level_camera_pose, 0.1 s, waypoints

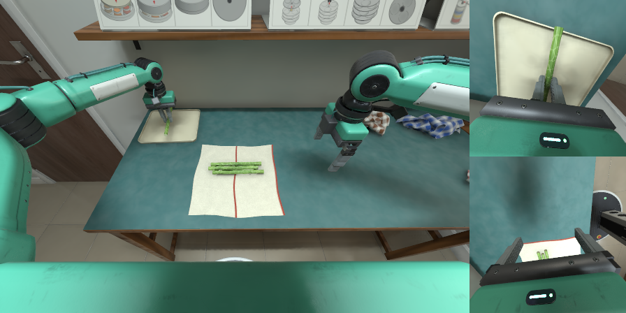R 257 352 314, 0 100 0, 2 0 -100, 110. L -295 460 595, 1 100 2, -99 1 -13, 14. Base. Head 0 50. Camera 1296, 0 77 64, 100 0 0
R564588328500600500502500400110 L426615399501600502401501487014 B500500500 E500500

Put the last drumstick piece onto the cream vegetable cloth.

R564588328500600501502501400110 L431613394501600502400501503011 B501501500 E500499
